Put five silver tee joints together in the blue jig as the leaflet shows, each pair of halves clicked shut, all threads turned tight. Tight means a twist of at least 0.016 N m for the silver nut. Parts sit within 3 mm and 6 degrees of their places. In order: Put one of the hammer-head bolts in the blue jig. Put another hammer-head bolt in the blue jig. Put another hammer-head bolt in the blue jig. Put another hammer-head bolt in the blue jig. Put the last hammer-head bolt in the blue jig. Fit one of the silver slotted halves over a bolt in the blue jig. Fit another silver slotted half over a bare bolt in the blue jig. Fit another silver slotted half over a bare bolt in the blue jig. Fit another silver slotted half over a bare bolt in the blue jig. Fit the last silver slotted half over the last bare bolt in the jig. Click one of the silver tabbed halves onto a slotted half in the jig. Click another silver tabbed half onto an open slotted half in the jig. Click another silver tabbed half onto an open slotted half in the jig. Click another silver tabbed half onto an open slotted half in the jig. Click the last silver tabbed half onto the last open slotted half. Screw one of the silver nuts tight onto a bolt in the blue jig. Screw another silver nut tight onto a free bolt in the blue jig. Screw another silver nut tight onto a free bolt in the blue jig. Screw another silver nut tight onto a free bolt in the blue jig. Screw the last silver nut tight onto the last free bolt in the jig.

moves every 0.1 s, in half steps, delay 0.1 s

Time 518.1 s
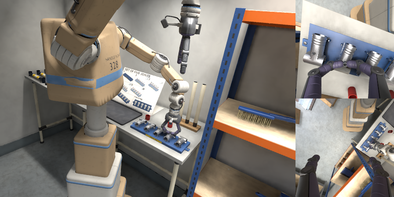C522 R531531409500600500507500600126t500426646i500574647e483466381 L549655490500600500408500539005t500512630i500490630e520555525

L498498501500604500500
L498498501500608500500
L498496501500606500500e506476487
L498498501500608500500
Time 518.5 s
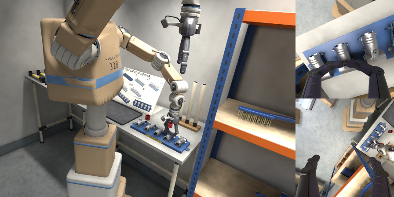C522 R531531409500600500507500600126t500426646i500574647e483466381 L549655490500600500461500592005t500512630i500490630e522551523

L497498503500608500500
L497498503500610500500
L498498501500610500500e500496494
L498498501499608502500e497504495
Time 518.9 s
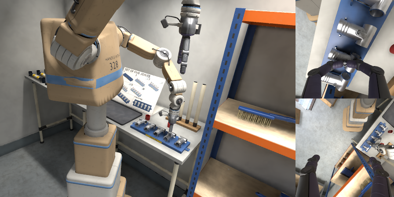C522 R531531409500600500507500600126t500426646i500574647e483466381 L549655490500600500540500592005t500512630i500490630e523548521

L497498503499608502500e497504497
L498498501500608500500e497502495
L498498501500610500500e497502497
L498498501500610500500e496504499
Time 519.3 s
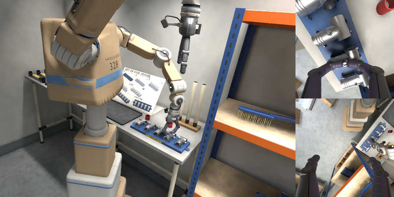C522 R531531409500600500507500600126t500426646i500574647e483466381 L549655490500600500594500535005t500512630i500490630e523548521

L498498501500610500500e496504499
L498498501500610500500
L498498501498608499500e501500496
L498498501498610499500e500504500
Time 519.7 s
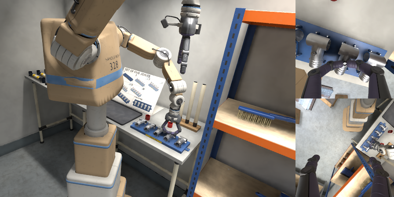C522 R531531409500600500507500600126t500426646i500574647e483466381 L549655490500600500589500455005t500512630i500490630e523547521

L498498501500608500500e496506499
L498496501500608500500e496506499
L498498501500608500500
L498498501500608500500e500498494
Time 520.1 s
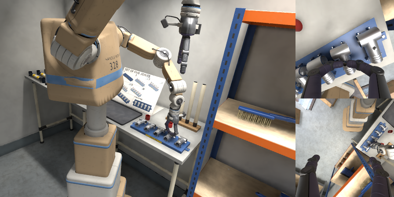C522 R531531409500600500507500600126t500426646i500574647e483466381 L549655490500600500529500404005t500512630i500490630e523547521

L498498501500610500500e499504498
L496498501498606501500e501502496
L498498501500600500500
L498498501500564500500
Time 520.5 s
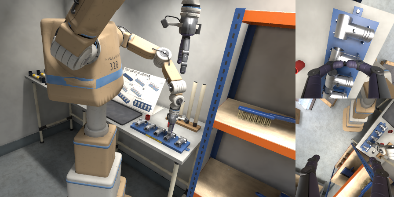C522 R531531409500600500507500600126t500426646i500574647e483466381 L549655490500600500451500413005t500512630i500490630e523546520

hold
hold
hold
L496496501500496500500t500498499i500504498
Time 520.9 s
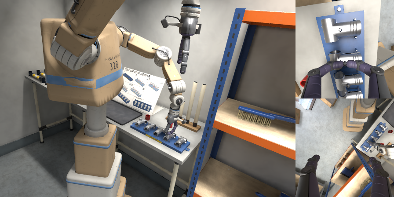C522 R531531409500600500507500600126t500426646i500574647e483466381 L549655490500600500435500424005t500512630i500490630e523546520

L496494501500488500500t500499500i500501500
L496492501500462500500t500502500i500498500
L498492501500434500500t500504500i500496500
L498494501501412498500t500505500i500496499
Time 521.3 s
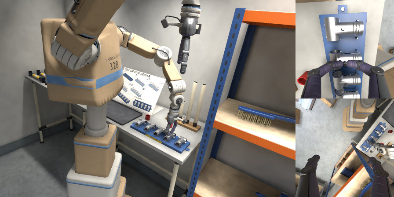C522 R531531409500600500507500600126t500426646i500574647e483466381 L548654490500600500451500413009t500513630i500488631e523547521

L498494501501396498500t500503499
L496496501500390500500t500501500i500497500
L496496501500388500500
L496498501500388500500
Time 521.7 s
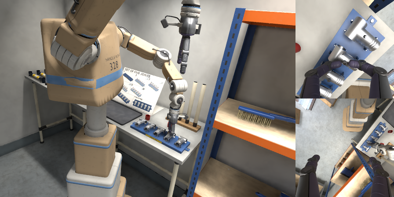C522 R531531409500600500507500600126t500426646i500574647e483466381 L548654490500600500526500404016t500517630i500484630e522551524

L498498501500390500500
L498496501500390500500
L496496501502390501500
L496498501502388501500
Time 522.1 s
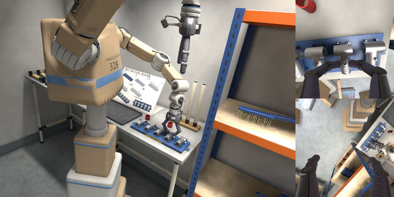C522 R531531409500600500507500600126t500426646i500574647e483466381 L549654490500600500589500455016t500517630i500484630e520556526

L496498501501390498500
L498498501501390498500
L496496501500390500500
L496496501500388500500
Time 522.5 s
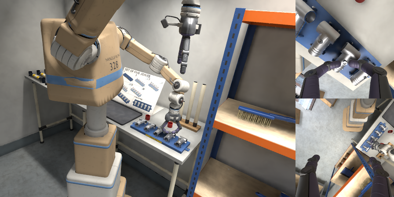C522 R531531409500600500507500600126t500426646i500574647e483466381 L549654490500600500593500536016t500517630i500484630e518560527

L498498501500390500500
L496498501500390500500
L496496501500390500500
L498496501500388500500
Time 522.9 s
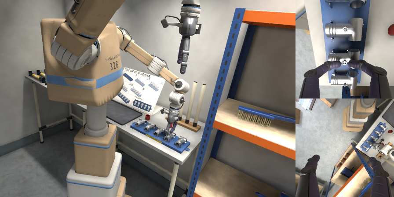C522 R531531409500600500507500600126t500426646i500574647e483466381 L548654490500600500536500593016t500517630i500484630e516564527

L498498501500390500500
L496498499500388500500
L496498501500390500500
L498498501500388500500
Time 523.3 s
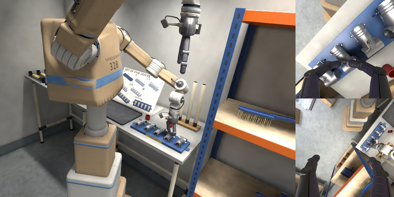C522 R531531409500600500507500600126t500426646i500574647e483466381 L548654490500600500456500590016t500517630i500484630e514567527

L498500499500388500500
L496500499502388501500
L496500501502398501500
L498500501501436498500
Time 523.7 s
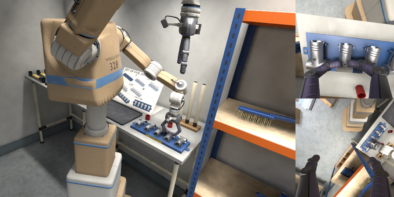C522 R531531409500600500507500600126t500426646i500574647e483466381 L548654490499600500404499527016t500517630i500484630e512570526

hold
L498496501
L496496501500500500500
hold
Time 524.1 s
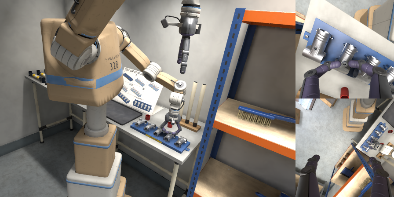C522 R531531409500600500507500600126t500426646i500574647e483466381 L548655490500600500400500508016t500517630i500484630e511571526

Lt500494500i500505500
L498496501500506500500
L499496502500514500500i500505500
L498496501500538500500t500497500i500505500
L498496501500564500500t500501499i500502499
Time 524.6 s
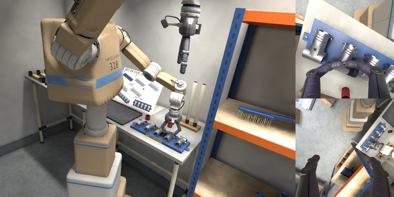C522 R531531409500600500507500600126t500426646i500574647e483466381 L549655490500600500401500516008t500512630i500487631e512570526

L498496501498588499500t500499498i500505497
L498496501498602499500t500496496i500507495
L496496501500608500500
L498496501500612500500t500495498i500507497
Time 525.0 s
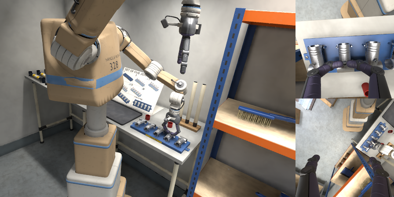C522 R531531409500600500507500600126t500426646i500574647e483466381 L549655490500600500433500574006t500512629i500489630e514568527

L498496501500612500500
L498496501498612499500
L496496501498612499500
L496496501500612500500
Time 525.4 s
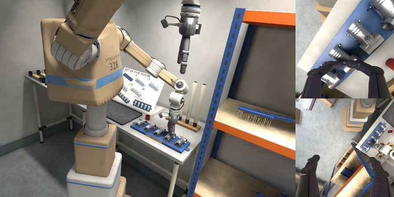C522 R531531409500600500507500600126t500426646i500574647e483466381 L549655490500600500512500599005t500511630i500489630e516565527

L497496503500608500500
L498496501500610500500
L498496501500612500500
L498496501500610500500
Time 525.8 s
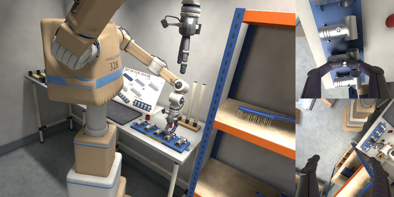C522 R531531409500600500507500600126t500426646i500574647e483466381 L549655490500600500581500559005t500511630i500489630e518561526

L498496501500612500500
L496496501500614500500
L496496501498610499500
L498496501498610499500
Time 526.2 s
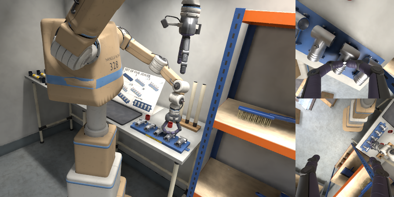C522 R531531409500600500507500600126t500426646i500574647e483466381 L549655490500600500598500478005t500511630i500489630e519557526

L498496501500610500500
L498496501500612500500
L498496501500610500500
L498496501498612499500
